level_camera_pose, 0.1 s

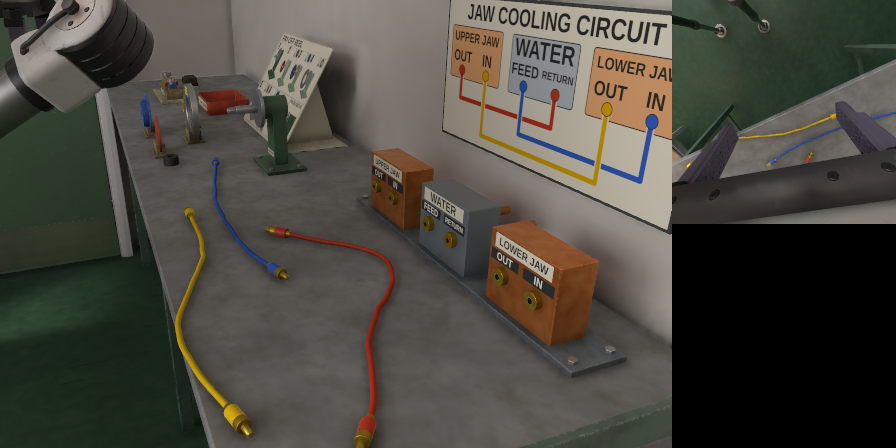R -463 144 975, 0 100 0, -14 0 99, 110. Base. Camera 1334, 0 39 92, 100 1 0
R384536494500600500486500599110 B500500500

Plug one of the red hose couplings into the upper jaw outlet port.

R385536494500600500486500599110 B524506500
